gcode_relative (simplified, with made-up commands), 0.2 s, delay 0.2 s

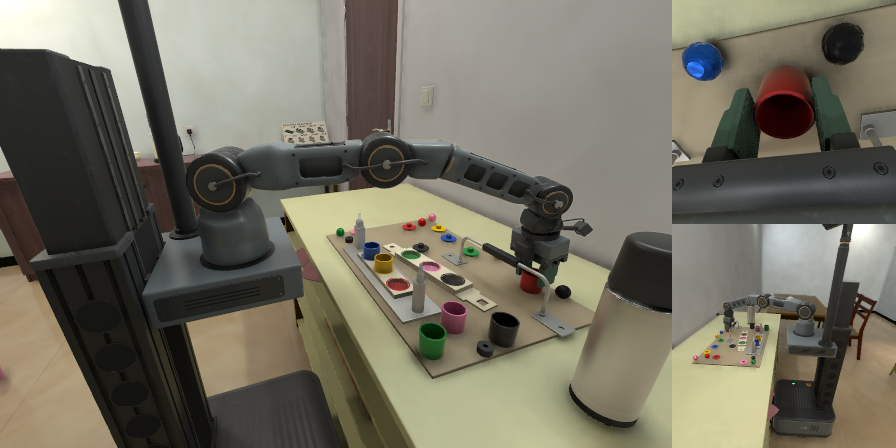R 692 -206 804, 14 0 -99, -1 -100 0, 45. Base. Camera 90 -632 1181, 28 89 -37, 95 -31 -4

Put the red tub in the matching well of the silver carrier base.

G91 G1 X0.0 Y0.1 Z19.5 A0.0 B0.0 C0.3 S42.2
